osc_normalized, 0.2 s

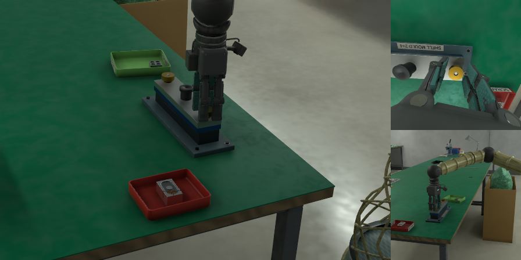R 765 90 92, 0 0 -100, -1 100 0, 43. Base. Camera 1086 1313 716, -21 -86 -47, -98 21 4

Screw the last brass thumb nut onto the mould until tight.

[-0.005, 0.003, -0.002, -0.001, 0.002, 0.642, 0.24, 0.000, 0.000, 0.000]
